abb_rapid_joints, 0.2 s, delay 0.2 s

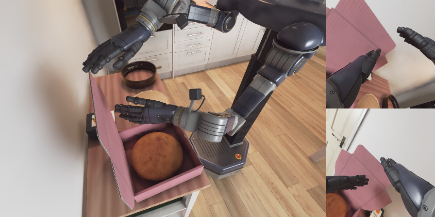R joints -14 110 -80 42 64 -62 36, 649 183 425, 33 16 -93, 84 40 36, 29, tips 55 104 74, 27 143 97, 4 153 102, -18 145 98, -40 123 85. L joints 17 44 11 85 68 -82 42, 604 194 344, 14 -99 -4, -99 -15 8, 28, tips 56 -104 74, 27 -144 97, 5 -150 106, -18 -144 98, -40 -123 85. Torso joints 575. Base. Camera 641 588 694, -16 -66 -74, -96 28 -4
T_ROB_R: MoveAbsJ [-14.0,109.8,-80.3,42.0,64.2,-61.6,36.1], vmax, fine, tool0;
T_ROB_R: g_MoveTo 29.4;
T_ROB_R: Set_thumb [55.5,103.7,74.4];
T_ROB_R: Set_index [27.2,142.9,96.7];
T_ROB_R: Set_middle [4.0,153.3,102.0];
T_ROB_R: Set_ring [-17.5,144.9,97.6];
T_ROB_R: Set_little [-40.0,122.8,85.2];
T_ROB_L: MoveAbsJ [17.1,44.4,10.6,85.2,67.7,-81.6,42.0], vmax, fine, tool0;
T_ROB_L: g_MoveTo 27.8;
T_ROB_L: Set_thumb [55.7,-103.9,74.4];
T_ROB_L: Set_index [26.9,-143.6,97.0];
T_ROB_L: Set_middle [4.6,-149.9,106.5];
T_ROB_L: Set_ring [-17.6,-144.4,97.8];
T_ROB_L: Set_little [-39.7,-122.7,85.0];
Set_torso [574.6];
Set_base [0.0,0.0,0.0];

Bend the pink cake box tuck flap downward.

T_ROB_R: MoveAbsJ [-21.4,107.4,-79.1,24.9,64.4,-55.7,25.7], vmax, fine, tool0;
T_ROB_R: g_MoveTo 29.1;
T_ROB_R: Set_index [27.1,142.5,97.1];
T_ROB_R: Set_middle [3.7,152.9,101.6];
T_ROB_R: Set_ring [-17.6,144.9,97.5];
T_ROB_R: Set_little [-39.6,122.0,86.0];
T_ROB_L: MoveAbsJ [17.1,44.4,10.5,85.4,67.6,-81.7,42.1], vmax, fine, tool0;
T_ROB_L: g_MoveTo 27.9;
T_ROB_L: Set_thumb [55.9,-104.3,74.6];
T_ROB_L: Set_index [26.8,-143.5,97.1];
T_ROB_L: Set_middle [4.6,-153.2,102.2];
T_ROB_L: Set_ring [-17.4,-144.9,97.5];
T_ROB_L: Set_little [-39.7,-122.6,85.1];
